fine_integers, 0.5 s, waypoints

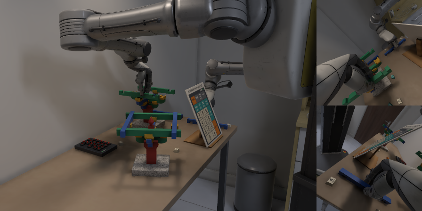R 578 -136 804, 0 0 -100, -50 86 0, 9, tips 16 37 134, 27 62 136, 6 63 135, -11 44 62. L 653 155 965, 2 1 -100, -50 87 0, 9, tips 16 -37 134, 25 -63 135, 7 -63 136, -11 -47 60. Base. Camera -464 739 1288, 83 -48 -29, -51 -86 0
57778,-13578,80397,8167,-30299,-20,909,1629,3703,13447,2663,6179,13612,642,6285,13504,-1063,4424,6217,65314,15468,96534,-8064,30113,104,921,1637,-3742,13431,2512,-6304,13516,674,-6261,13572,-1113,-4650,6045,0,0,0

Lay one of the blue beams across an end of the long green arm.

57788,-13609,80323,8171,-30304,-6,0,1817,5227,12949,2365,5279,13213,608,5721,13235,-1065,4616,6061,65268,15547,95801,-7837,30180,17,0,1537,-5243,12930,2381,-5515,13256,610,-5492,13283,-1112,-4658,6047,3,8,-1
